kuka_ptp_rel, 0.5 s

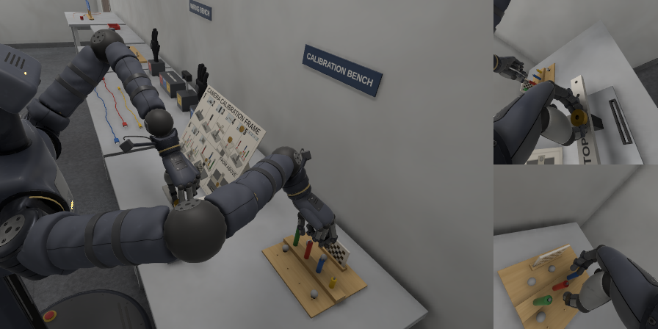R joints 118 39 -122 78 77 -84 95, 649 -361 107, 0 1 -100, 50 -86 0, 40, tips 15 20 124, 24 75 126, 6 75 126, -10 40 66, -22 39 60. L joints 134 11 -117 112 122 -27 10, 381 -113 118, 0 0 -100, -24 97 0, 26, tips 15 -25 124, 24 -65 125, 6 -66 125, -10 -40 66, -22 -39 59. Torso joints 541. Base. Camera 191 -737 683, 44 70 -55, 87 -49 8

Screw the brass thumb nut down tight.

R: PTP_REL {A1 0.05, A2 0.13, A3 -0.02, A4 0.18, A5 -0.04, A6 0.02, A7 0.06}
R: GRIP(39.7)
L: PTP_REL {A1 -25.68, A2 -1.93, A3 21.98, A4 -20.90, A5 13.54, A6 -37.98, A7 -62.09}
L: GRIP(9.1)
L: SET_thumb({thumb_x 1.1, thumb_y -9.1, thumb_z -2.3})
L: SET_index({index_x -0.8, index_y 5.7, index_z -2.1})
L: SET_middle({middle_x 0.0, middle_y 4.8, middle_z -1.0})
L: SET_ring({ring_x 0.1, ring_y 0.1, ring_z -3.5})
L: SET_little({little_x 0.5, little_y -1.0, little_z -3.3})
